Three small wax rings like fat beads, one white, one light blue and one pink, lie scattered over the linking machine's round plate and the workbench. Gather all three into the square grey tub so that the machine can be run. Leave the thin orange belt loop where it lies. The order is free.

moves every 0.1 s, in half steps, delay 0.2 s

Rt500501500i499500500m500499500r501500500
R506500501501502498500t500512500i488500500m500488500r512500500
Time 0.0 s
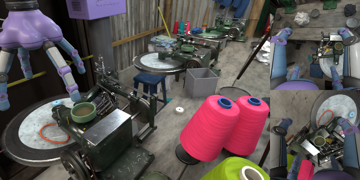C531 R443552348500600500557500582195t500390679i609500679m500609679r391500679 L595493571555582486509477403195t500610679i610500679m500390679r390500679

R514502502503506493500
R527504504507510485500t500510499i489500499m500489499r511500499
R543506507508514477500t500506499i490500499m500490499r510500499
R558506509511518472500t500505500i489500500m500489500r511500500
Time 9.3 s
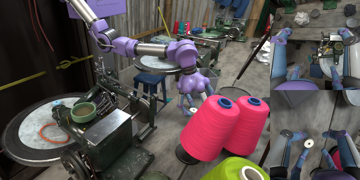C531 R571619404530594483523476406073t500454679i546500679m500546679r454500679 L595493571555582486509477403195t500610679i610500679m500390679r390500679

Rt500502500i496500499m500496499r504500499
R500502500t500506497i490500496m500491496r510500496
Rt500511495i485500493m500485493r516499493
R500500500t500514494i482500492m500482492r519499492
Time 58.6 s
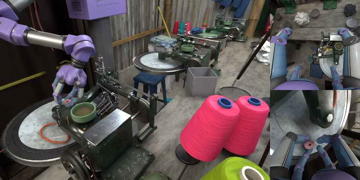C531 R415609410455587479415464538035t500467678i521500673m500521673r467505677 L595493571555582486509477403195t500610679i610500679m500390679r390500679

Ri507500503m500507503
Ri507500503m500507503
Ri507500503m500507503
Ri507500503m500507503
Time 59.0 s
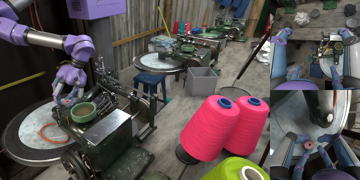C531 R415609410455587479415465538040t500467678i527500675m500527675r467505677 L595493571555582486509477403195t500610679i610500679m500390679r390500679

Ri507500503m500507503
Ri507500502m500507502r511490495
Ri507500502m500507502
Ri507500502m500507502
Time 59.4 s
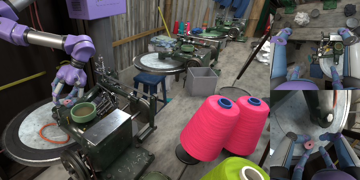C531 R415609410455587479415464538048t500467678i535500679m500535679r467505677 L595493571555582486509477403195t500610679i610500679m500390679r390500679

Ri507500502m500507502
Ri507500502m500507502
hold
hold
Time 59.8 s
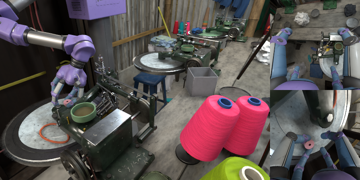C531 R415609410455587479415464538057t500467678i543500681m500543681r468505677 L595493571555582486509477403195t500610679i610500679m500390679r390500679

R506486505i509500502m500509502
R513468510i509500502m500509502
R523444517i509500502m500509502
R530428516i509500501m500509501
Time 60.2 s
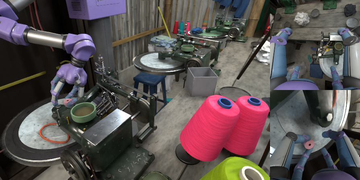C531 R417606411455587479415465538065t500467678i552500683m500551683r468505677 L595493571555582486509477403195t500610679i610500679m500390679r390500679

R536428488492498498500i509500501m500509501
R542438453486494498500i509500501m500509501
R542444429482492496500
R541448416478492494500
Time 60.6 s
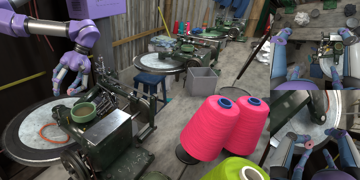C531 R424591409457586473413468538075t500467678i562500685m500562684r468505677 L595493571555582486509477403195t500610679i610500679m500390679r390500679

R542446414477492494500
R543442416477494494500
R546438420477496494500
R546436424477496492500
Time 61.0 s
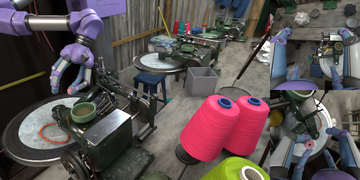C531 R434580391462583458410478538078t500467678i565500685m500564685r468505677 L595493571555582486509477403195t500610679i610500679m500390679r390500679

R549434428479496488500
R553430432480498486500
R564432439484500482500
R573438448489500477500
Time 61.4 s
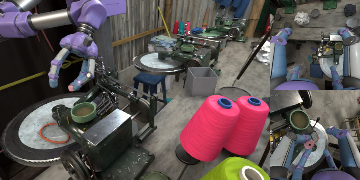C531 R443567377468579448408489539078t500467678i565500685m500564685r468505677 L595493571555582486509477403195t500610679i610500679m500390679r390500679

R587448461493500472500
R597460477501500470500
R606476494508498468500
R609488507511496467500
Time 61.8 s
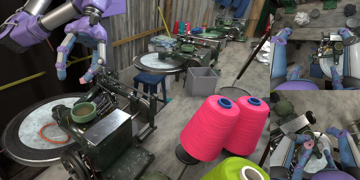C531 R462554366484582445409509540078t500467678i565500685m500565685r468505677 L595493571555582486509477403195t500610679i610500679m500390679r390500679

R611496518514494469500
R609500526516492470500
R607504532517492473500
R604506537518492475500
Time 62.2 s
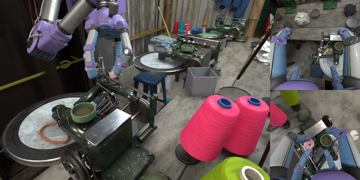C531 R486553369504589454411525539078t500467678i565500685m500565685r468505677 L595493571555582486509477403195t500610679i610500679m500390679r390500679

R604508542519492478500
R601508543519492478500
R599506544518492480500
R599506548519490482500
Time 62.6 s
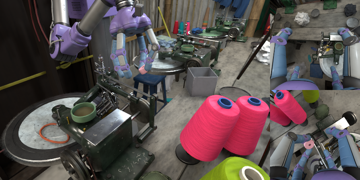C531 R508555378521592467414533538078t500467678i565500685m500565685r468505677 L595493571555582486509477403195t500610679i610500679m500390679r390500679

R597508552518490484500
R595508553518490484500
R594508555517490486500
R594510559518490489500
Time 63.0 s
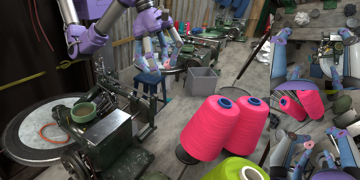C531 R529556389534592482415538537078t500467678i565500685m500565685r468505677 L595493571555582486509477403195t500610679i610500679m500390679r390500679

R592514563518490491500
R588516563517490492500
R585520564516490494500
R583520567515488496500
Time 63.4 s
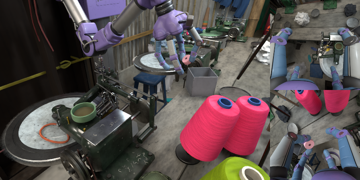C531 R547559401540592495415539536078t500467678i565500685m500565685r468505677 L595493571555582486509477403195t500610679i610500679m500390679r390500679

R580526570512486499500
R576530573511486501500
R573538576511486505500
R568544578507484508500
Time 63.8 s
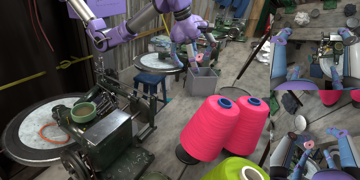C531 R565564416540591509412536532078t500467678i565500685m500565685r468505677 L595493571555582486509477403195t500610679i610500679m500390679r390500679

R558552580506482511500
R549556580502482514500
R536560574501480518500
R526558567498480519500
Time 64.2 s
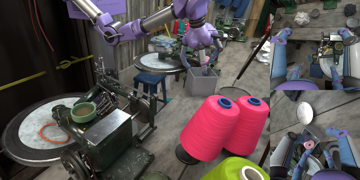C531 R579576435530593519406526521078t500467678i565500685m500565685r468505677 L595493571555582486509477403195t500610679i610500679m500390679r390500679

R515546549498484514500
R507530532498490510500
R502514514498494504500
R500504504
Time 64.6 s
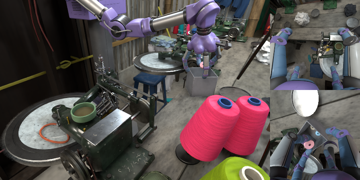C531 R582586446516596521402515509078t500467678i565500685m500565685r468505677 L595493571555582486509477403195t500610679i610500679m500390679r390500679

hold
hold
R498508499
R498518499
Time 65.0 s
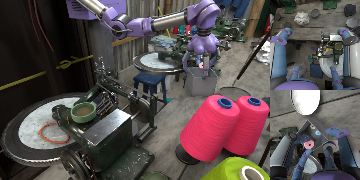C531 R582586447516596521401515508078t500467678i565500685m500565685r468505677 L595493571555582486509477403195t500610679i610500679m500390679r390500679

R497532501
R498540504
R497552503
R497560503
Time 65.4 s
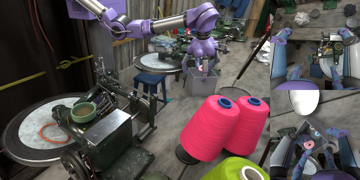C531 R582592447516596521401515508078t500467678i565500685m500565685r468505677 L595493571555582486509477403195t500610679i610500679m500390679r390500679

R497564503
R498558504
R498548504
R497534503
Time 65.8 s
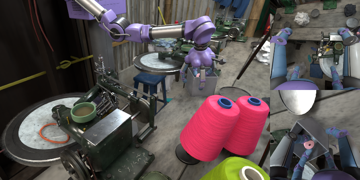C531 R581605447516596521401515508078t500467678i565500685m500565685r468505677 L595493571555582486509477403195t500610679i610500679m500390679r390500679

R499516502
hold
hold
hold
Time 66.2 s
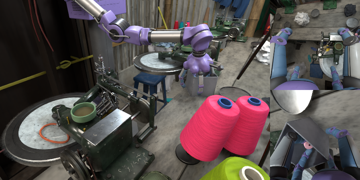C531 R581610448516596521401515508078t500467678i565500685m500565685r468505677 L595493571555582486509477403195t500610679i610500679m500390679r390500679

hold
Rt500495499i504500499m500504499r496500500
hold
Rt500495498r496500499
Rt500494499i504500499m500504499r496500500
Rt500495501i504500498m500504498r495498500
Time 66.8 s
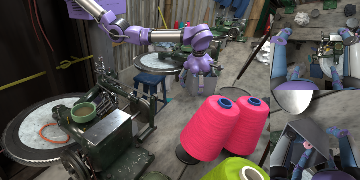C531 R581609448516596521401515508085t500463677i568500684m500568684r465505677 L595493571555582486509477403195t500610679i610500679m500390679r390500679

Rt500497503r494497502
Ri503500499m500503499r496496502
Ri503500499m500502499
Ri501500499m500501499
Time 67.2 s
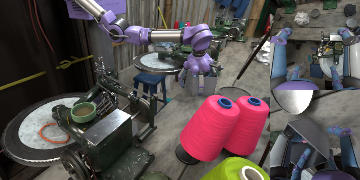C531 R581609448516596521401515508094t500458678i571500682m500571682r459503678 L595493571555582486509477403195t500610679i610500679m500390679r390500679

hold
Ri499500499m500499499r500499500
Ri499500499
Ri499500499m500498499
R500494500i498500499m500498499
R501482498i498500499m500498499
R502460496i497500499m500498499
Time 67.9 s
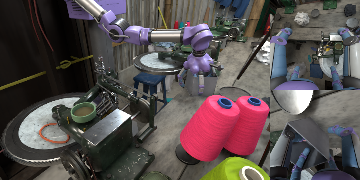C531 R581609448516596521401515508093t500458679i571500681m500571681r458500679 L595493571555582486509477403195t500610679i610500679m500390679r390500679

R503434495m500498499
R504414495i498500499
R503402495
R492398490
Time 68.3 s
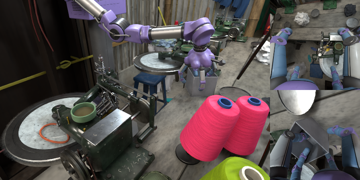C531 R582599447517596521402515508090t500458679i568500679m500568679r458500679 L595493571555582486509477403195t500610679i610500679m500390679r390500679

R475398482
R464408479
R462418478501500503500
R468434483
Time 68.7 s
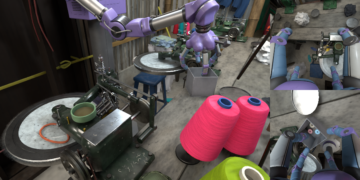C531 R578577444517596520402516508090t500458679i567500679m500567679r458500679 L595493571555582486509477403195t500610679i610500679m500390679r390500679

R479454488
R488476492
R495492496
hold
